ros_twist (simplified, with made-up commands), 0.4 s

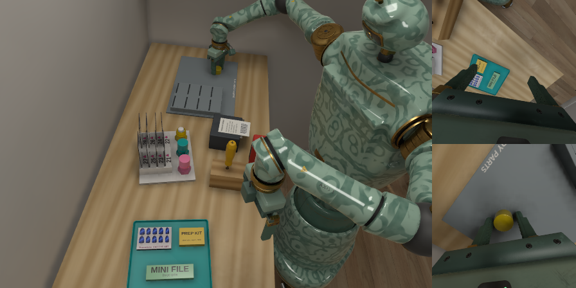R 308 -654 26, -2 2 -100, 81 59 0, 50. L 521 245 278, 0 0 -100, 0 100 0, 110. Base. Camera 788 605 955, -26 -63 -73, -95 30 8

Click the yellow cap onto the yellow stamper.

right_twist: {linear: {x: 0.000, y: -0.001, z: -0.001}, angular: {x: 0.00, y: 0.00, z: 0.00}}
right_gripper: {position: 0.000}
left_twist: {linear: {x: 0.000, y: 0.000, z: 0.000}, angular: {x: 0.00, y: 0.00, z: 0.00}}
left_gripper: {position: 0.110}
cmd_vel: {linear: {x: 0.000, y: 0.000}, angular: {z: 0.000}}
